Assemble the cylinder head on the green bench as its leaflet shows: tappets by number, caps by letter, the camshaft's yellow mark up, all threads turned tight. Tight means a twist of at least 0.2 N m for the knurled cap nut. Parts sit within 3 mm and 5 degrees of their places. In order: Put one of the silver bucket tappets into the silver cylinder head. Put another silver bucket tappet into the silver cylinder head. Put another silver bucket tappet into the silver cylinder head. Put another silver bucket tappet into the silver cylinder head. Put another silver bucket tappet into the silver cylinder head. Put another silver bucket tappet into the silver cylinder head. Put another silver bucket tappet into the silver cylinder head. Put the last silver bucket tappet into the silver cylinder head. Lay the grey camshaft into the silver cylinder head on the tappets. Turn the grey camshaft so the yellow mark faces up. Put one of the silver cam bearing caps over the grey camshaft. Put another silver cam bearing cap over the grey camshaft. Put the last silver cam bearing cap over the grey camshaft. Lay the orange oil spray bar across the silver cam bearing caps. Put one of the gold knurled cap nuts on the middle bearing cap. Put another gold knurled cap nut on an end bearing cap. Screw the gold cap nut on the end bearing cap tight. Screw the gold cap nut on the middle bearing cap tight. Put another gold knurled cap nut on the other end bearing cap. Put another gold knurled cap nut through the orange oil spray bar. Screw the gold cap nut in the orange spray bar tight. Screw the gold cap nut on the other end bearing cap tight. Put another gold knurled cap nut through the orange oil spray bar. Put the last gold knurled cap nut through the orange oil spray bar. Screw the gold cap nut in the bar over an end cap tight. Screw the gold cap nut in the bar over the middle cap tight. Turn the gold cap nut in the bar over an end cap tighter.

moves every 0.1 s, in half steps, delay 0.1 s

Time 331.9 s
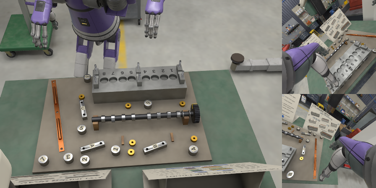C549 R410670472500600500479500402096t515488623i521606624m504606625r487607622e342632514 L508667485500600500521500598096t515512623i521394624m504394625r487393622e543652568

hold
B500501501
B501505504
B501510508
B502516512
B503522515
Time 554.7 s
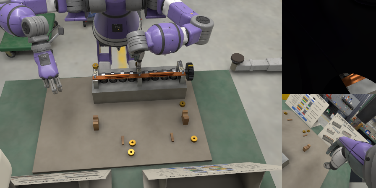C549 R420693429500600500533500406030t515524625i524569625m506570625r490540566e356660501 L496707476499600500510500400033t514476625i524429626m506428625r490460565e558671484

L499482502500484500500
L500494500500478500500
L500496500500476500500
L500498500500478500500
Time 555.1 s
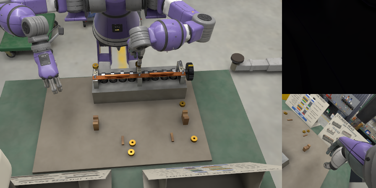C549 R420693429500600500533500406030t515524625i524569625m506570625r490540566e356660501 L496703476500600499521500402033t515477624i524429626m507429625r490460566e559669485

L500500500500478500500e518492513
L500500500500478500500
L500498500500476500500
L500498500502476501500
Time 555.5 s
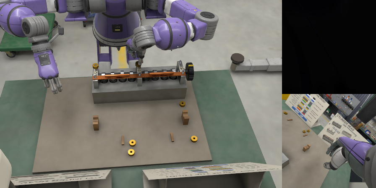C549 R420693429500600500533500406030t515524625i524569625m506570625r490540566e356660501 L496703476500600499536499407033t515477624i524429626m507429625r490460566e562668487

L500500500502478501500
L500500500500478500500
L500500500500478500500
L502498501500478500500
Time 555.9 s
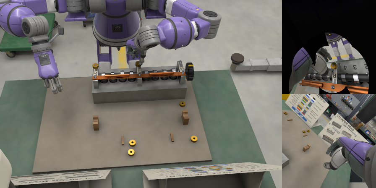C549 R420693429500600500533500406030t515524625i524569625m506570625r490540566e356660501 L496703476500600500551500414033t515477624i524429626m507429625r490460566e566668490

L501500503500476500500
L499498502500478500500
L500498500500478500500
L500498500499478502500
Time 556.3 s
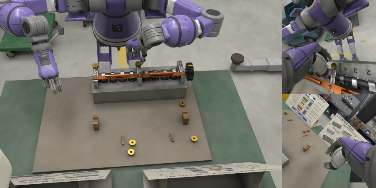C549 R420693429500600500533500406030t515524625i524569625m506570625r490540566e356660501 L496703476500600500564500424033t515477624i524429626m507429625r490460566e569668492

L500500500499476502500e517496516
L500500500500478500500
L500500500500478500500
L500498500500478500500
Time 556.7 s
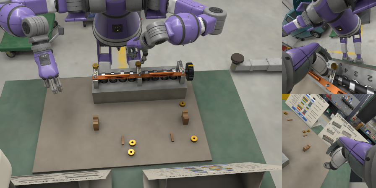C549 R420693429500600500533500406030t515524625i524569625m506570625r490540566e356661501 L496703476500600500576500435033t515477624i524429626m507429625r490460566e572668496

L500498500500478500500
L500498500500478500500
L500500500500478500500
L500500500500476500500e514494517
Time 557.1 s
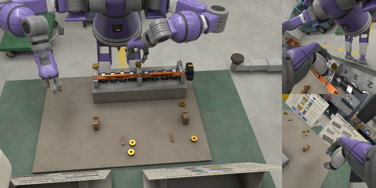C549 R420693429500600500533500406030t515524625i524569625m506570625r490540566e356661501 L496702476500600500586500448033t515477624i524429626m507429625r490460566e575668498

L502500501500476500500
L502498501500478500500
L500500500500478500500
L500498500499480502500
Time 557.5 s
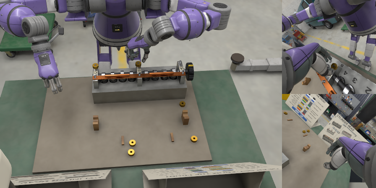C549 R420693429500600500533500406030t515524625i524569625m506570625r490540566e356660501 L496702476500600500593499463033t515477624i524429626m507429625r490460566e578667502

L500498500499484502500
L499498502500490500500
hold
hold
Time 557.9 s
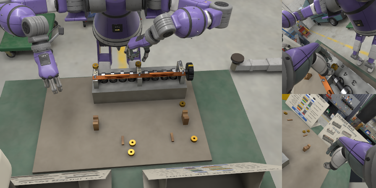C549 R420693429500600500533500406030t515524625i524569625m506570625r490540566e356660501 L496702477500600500596500473033t515477624i524429626m507429625r490460566e580667504

hold
L500514500
L500530500
L499538502e505508504
L499534502
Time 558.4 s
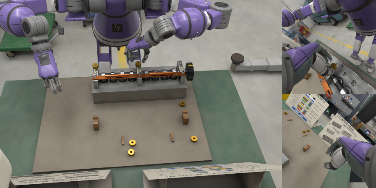C549 R420693429500600500533500406030t515524625i524569625m506570625r490540566e356660501 L496705477500600500596500473033t515477624i524429626m507429625r490460566e580668505

L500520500
L500508500
hold
hold
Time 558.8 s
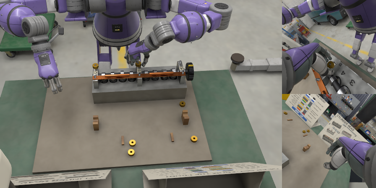C549 R420693429500600500533500406030t515524625i524569625m506570625r490540566e356660501 L496710477500600500596500473033t515477624i524429626m507429625r490460566e580669505

L500500500500464500500t500495500i500507499m500505500
L501500498500442500500m500510500
L504498502499492502500t500495500i500506500m500504500
L502500501500560500500t501500500i500505500m500505500e473506462
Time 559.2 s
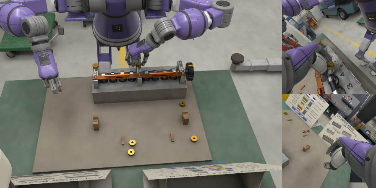C549 R420693429500600500533500406030t515524625i524569625m506570625r490540566e356660501 L496710477500600500600500496023t515473625i524435625m507435625r490460566e583668509

L499502497502570501500t501497499i500501500m500501500
L499500497502544501500t501493498i499502499m500503499r500499498
L502500501500518500500t500487497i499504498m499504498r500500497
Lt500490497r500500497
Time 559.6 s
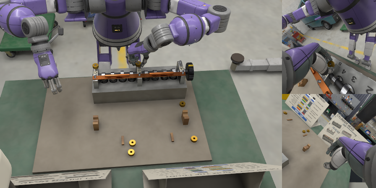C549 R420694429500600500533500406030t515524625i524569625m506570625r490540566e356660501 L496710477499600500591501458020t515471624i524435625m507437625r490460565e578670502

L500500500t500492498i499506499r500500497
Lt501494499i499505499m500502499r500500497
Lt500495499i500504499r500500498
Lt500498500i500501500m500501500r500500501
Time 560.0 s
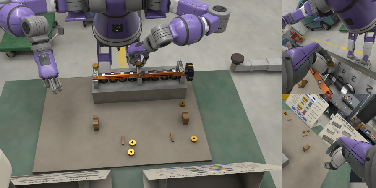C549 R420693429500600500533500406030t515524625i524569625m506570625r490540566e356660501 L496710477500600500590500456019t515471624i523436625m506438624r490460561e578670502

Lt500500499i500499500m500499500r500500502
Lt500501500i500498500m500498500
Lt500502500i500498500m500498500
Lt500502500i500498500m500497500
Lm500498500
Li500499500m500497500r500500502
Lt500501500r500500503
L500498500i500499500
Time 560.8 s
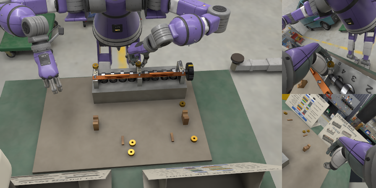C549 R420693429500600500533500406030t515524625i524569625m506570625r490540566e356660501 L496710477500600500590500457026t515474624i524432626m506433625r490460563e578670502

Lt500498501i500504500m501502501r500500502
Lt500496501i500506500m501508501
Lm500504500
Lt500494500i500501500m500506500
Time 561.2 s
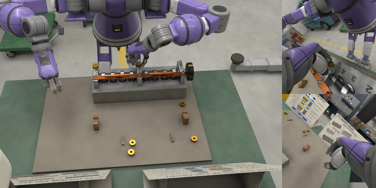C549 R420693429500600500533500406030t515524625i524569625m506570625r490540566e356660501 L496709477500600500590500457023t515472625i524435626m507435626r490460566e578670502

Lt501492498i499505499m500503499
Lt502480493i498511496m499509496r500500498
L500500500t503471488i497516494m499514493r500500497
Lt503477492i498513496m499511495
L500498500500502500500t503476491i498514495m500511495r500500497
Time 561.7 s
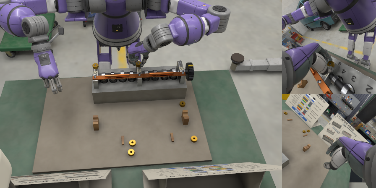C549 R420693429500600500533500406030t515524625i524569625m506570625r490540566e356660501 L496709477500600500590500457017t514469624i524436626m506439625r490460564e578670502

L498498499500516500500r500500497
L498498499500532500500i498515495
L500498500500540500500r500500497
L500498500500540500500t501475490i497515495e473498473
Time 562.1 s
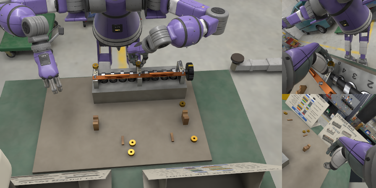C549 R420693429500600500533500406030t515524625i524569625m506570625r490540566e356660501 L496709476500600500583500444016t517469624i524437626m506439625r490460560e576670499

L500498500500540500500t500472488i497517494m499512494r500499497
L499498502500540500500t499469487i497519493m499513494
L499498502500540500500t498468486i497520493m500514494
L499498502500540500500t497468486r500499499
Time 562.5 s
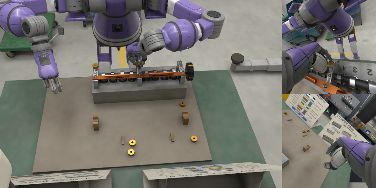C549 R420693429500600500533500406030t515524625i524569625m506570625r490540566e356660501 L496709476499600500563501423015t520469624i525436626m505441624r490459557e570671494

L502498501498540499500t495468486m501512495e469496475
L502498501499538497500t492470487m500510495r500499499
L504498502501526498500t489472488i496520493m500508495r500499499
Lt493475490i497518494m500507496
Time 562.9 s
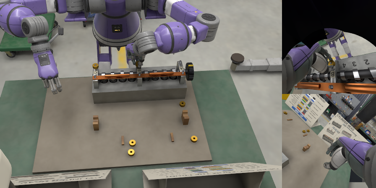C549 R419694429500600500533500406030t515524625i524569625m506570625r490540566e356661501 L495709476500600500541500409014t518468624i525435626m506443625r490458556e565671489

Lt495477491i497517494m500505497
Lt504483494m500503498
Lt507492498i498514496m500503499
Lt502504502i500503499m500501500
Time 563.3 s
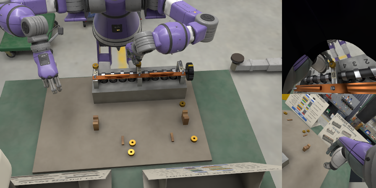C549 R419693429500600500533500406030t515524625i524569625m506570625r490540566e356661501 L494709477499600501539501408000t507452618i523437626m506445623r490457556e563671488

R503500499 Lt500510504i501498501m500498501
Lt500511503i500497500m500497500
Lt500511503i500497500m500496500
Lt501511503i500497500m500497500
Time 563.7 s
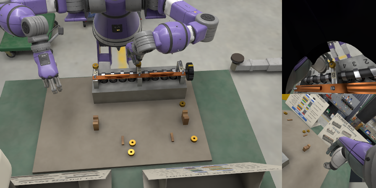C549 R420693429500600500533500406030t515524625i524569625m506570625r490540566e356661501 L495708477499600500539501408002t506455619i524434626m506443623r490457556e563671488

Lt502515504i500495500m500492501r500501502
L504506500t507520504i500494500m501487502r500501505
Lt510519503i500497499m501485502r500501505
Lt507509502i500500499m501491501r500501506
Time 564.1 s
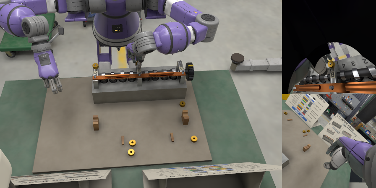C549 R420693429500600500533500406030t515524625i524569625m506570625r490540566e356661501 L496709476500600500539501408029t510474623i524428626m506432625r490458559e564671488

Lt503501500m500499500r500501505
Lt500497500r500501504
L500496500
L500480500m500501500r500500501
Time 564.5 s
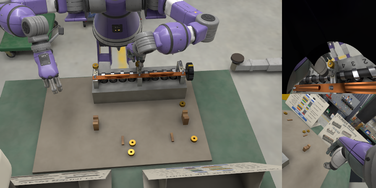C549 R420693429500600500533500406030t515524625i524569625m506570625r490540566e356661501 L496709476500600500539501408035t515478624i524429625m506428625r490460565e564671488

L500464500r500500501
L500470500500490500500e506476507
L500484500500482500500e514482513
L500496500500478500500e518494514
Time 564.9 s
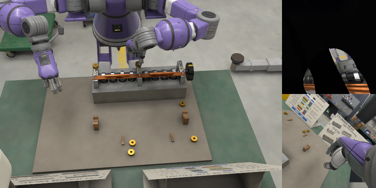C549 R420693429500600500533500406030t515524625i524569625m506570625r490540566e356660501 L495704476500600500543500410034t515478624i524429625m506429625r490460566e564668488

L500500500500478500500
L500498500500476500500
L500498500500476500500
L500498500500478500500
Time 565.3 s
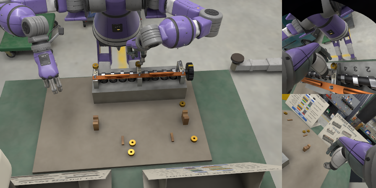C549 R420693429500600500533500406030t515524625i524569625m506570625r490540566e356660501 L495703477500600500558500418034t515478624i524429625m506429625r490460566e567667491

L500498500500478500500
L500498500500476500500
L500498500499476502500
L500498500499478502500
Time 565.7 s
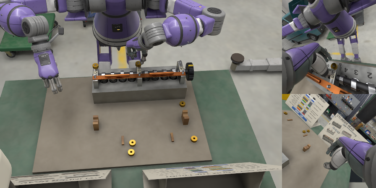C549 R420693429500600500533500406030t515524625i524569625m506570625r490540566e356660501 L495703476500600500571500429034t515478624i524429625m506429625r490460566e570667494

L501500503500478500500
L500500500500476500500
L500498500500476500500
L500498500500476500500e518492519
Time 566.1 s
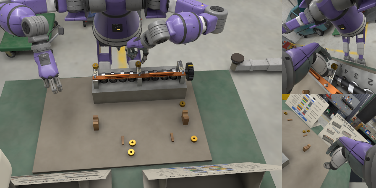C549 R420693429500600500533500406030t515524625i524569625m506570625r490540566e356660501 L495703477500600500581500442034t515478624i524429625m506429625r490460566e574667497

L499498502500478500500
L500498500500478500500
L500498500500478500500
L502500501500476500500
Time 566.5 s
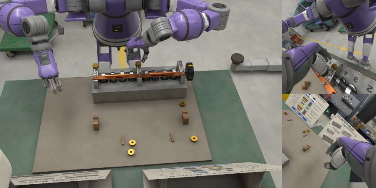C549 R420693429500600500533500406030t515524625i524569625m506570625r490540566e356660501 L495702477500600500590500456034t515478624i524429625m506429625r490460566e577666501

L502500501500476500500
L500498500500480500500
L498498499499484502500
hold
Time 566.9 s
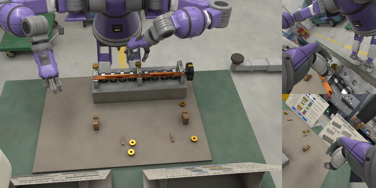C549 R420693429500600500533500406030t515524625i524569625m506570625r490540566e356660501 L496702477500600500596500471034t515478624i524429625m506429625r490460566e579666504

L500500500500496500500
hold
hold
L502514501
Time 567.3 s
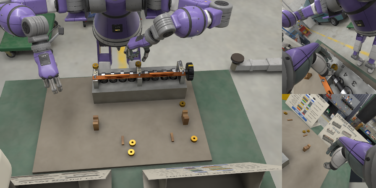C549 R420693429500600500533500406030t515524625i524569625m506570625r490540566e356660501 L495702477500600500596500474034t515478624i524429625m506429625r490460566e580666505

L501528503
L501536503e505510504
L500534500e505506504
L500522500e500506500
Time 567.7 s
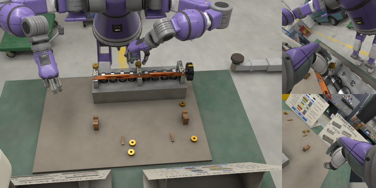C549 R420693429500600500533500406030t515524625i524569625m506570625r490540566e356660501 L496708477500600500596500474034t515478624i524429625m506429625r490460566e580668505

hold
hold
hold
L503500499500466500500t500498500i500502500m500502500
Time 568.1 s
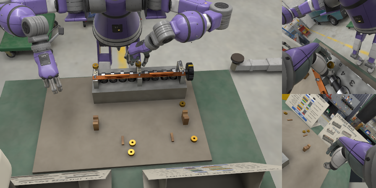C549 R420693429500600500533500406030t515524625i524569625m506570625r490540566e356661501 L496710477500600500596500473034t515478624i524429625m506429625r490460566e581668505

L503500499500442500500t500492500i500508500m500508500
L502498501500492500500t500490500i500505500m500505500
L502498501500562500500t500496500i500505500m500505500e473502462
L499500497500572500500t500499500i500504500m500504500
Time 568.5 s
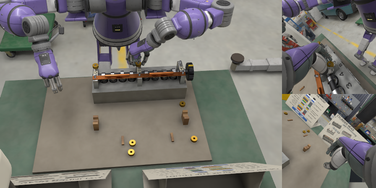C549 R420693429500600500533500406030t515524625i524569625m506570625r490540566e356661501 L496709477500600500599500484021t515471625i524435625m506434625r490460566e583668509

L497502497502544501500t500498499i499502499m500502499
L500502500500520500500t500492498i499503499m500502499r500500497
Lt501488496i499505498m500503498
Lt501493498i500503499m500501499r500500497
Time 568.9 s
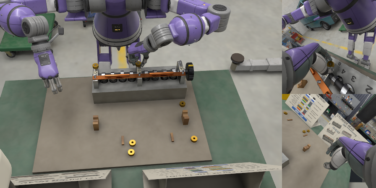C549 R420693429500600500533500406030t515524625i524569625m506570625r490540566e356660501 L496710477500600500590500456020t515471624i524435625m506436625r490460564e578669502

Lt501493498i499504499m500502499r500500497
Lt501495499i499503499r500500498
Lt500498500i500501500m500501500r500500501
Lt500501500i501500500m500499500
Li500499500
Lt500501500i500498500m500498500
Lt500502500i500497500m500497500
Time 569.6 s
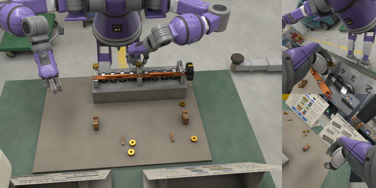C549 R420693429500600500533500406030t515524625i524569625m506570625r490540566e356660501 L496710477500600500590500456022t515472624i524434625m506435625r490460563e578669502

Li500498500m500498500
hold
Lt500501500m500499500r500500502
L500498500t500501500i500499500
Lt500498500i500502500m500502500r500500502
Lt500496500i500504500m500507500
Lm500506500r500500501
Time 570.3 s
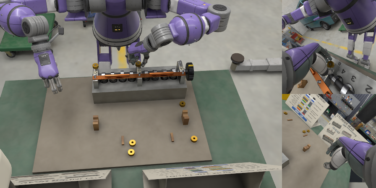C549 R420693429500600500533500406030t515524625i524569625m506570625r490540566e356660501 L496709477500600500590500456026t515474624i524432625m506433625r490460565e578669502

Lt500496500i500505500
Lt500501500i500505500m500498500
Lt501489497i499505498m500505498r500500499
Lt503477492i498509496m499511495r500500497
Lt502479494i498508497m499510497
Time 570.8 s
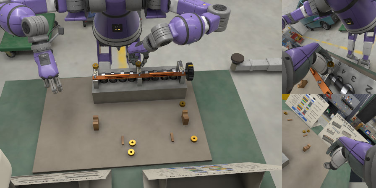C549 R420693429500600500533500406030t515524625i524569625m506570625r490540566e356660501 L496709477500600500590500456020t515471624i524437626m506436625r490460566e578669502

L500498500500502500500t503480493i498509497m499509496r500500497
L498498499500516500500t503477492i498511497m500511496r500500497
L498500499500532500500t504474490i498513496m500513495
L498500499500540500500t504471488i498515495m500514494r500500497
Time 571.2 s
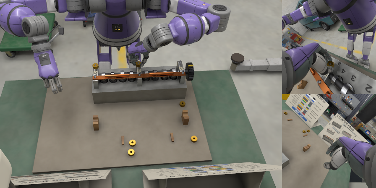C549 R420693429500600500533500406030t515524625i524569625m506570625r490540566e356660501 L496709477500600500588500453017t515469624i524436625m505437625r490460562e577669501

L498500499500540500500t502474490i498513496m500512495
L499500502500540500500t499479492i498511496m500508496r500499497e471496472
L499498502500540500500t497478492i498512496m500509496
L499498502501540498500t496475489i498514495m500510495r500499498
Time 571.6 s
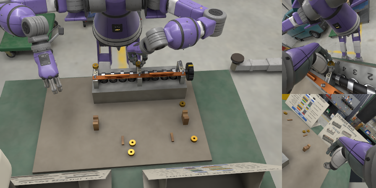C549 R420693429500600500533500406030t515524625i524569625m506570625r490540566e356660501 L496709476499600500572500430016t519469624i524436625m506439624r490459559e572670495

L501500503501540498500t496472488i498516495m500511495r500499498
L501500503500542500500t495470487i497517494
L501498503500540500500t493471487r499499499
L503498503501526498500t491471487
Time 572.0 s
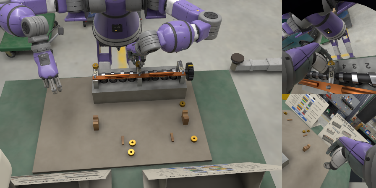C549 R420693429500600500533500406030t515524625i524569625m506570625r490540566e356660501 L495709476499600500549500413015t523468623i524435625m505441624r490458556e566670490

Lt489471487i498519493
hold
hold
Lt497478492i499515496m500506497
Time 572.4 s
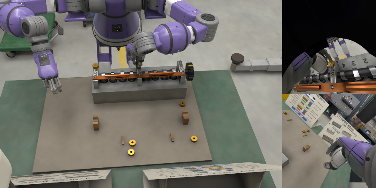C549 R420693429500600500533500406030t515524625i524569625m506570625r490540566e356660501 L495709476500600500539500408015t516468624i523434626m505442624r489457556e564671488

Lt499492498i499505499m500502499
Lt508503501i500499500m500498500
Lt507503501i499498500m500497501
L505500502t506503501i500498500m500497501
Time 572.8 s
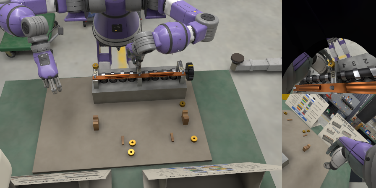C549 R420693429500600500533500406030t515524625i524569625m506570625r490540566e356660501 L495709476500600500539500408015t510468623i523434626m505442624r489457556e564670488

Lt504502500i500497500m500497500
Lt502505500i500495500m500492500r500501502
Lt501505500i500497500m501491500r500501505
Lt499504500i500500499m501492501r501501505
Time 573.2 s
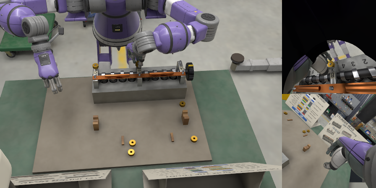C549 R420693429500600500533500406030t515524625i524569625m506570625r490540566e356660501 L496709477500600500539500408024t516473624i523430626m505437624r489457556e564670488

Li500501500m501497501r501501506
L500496500r500501505
L501478498500498500500r500501504e503482503
L503460497500494500500
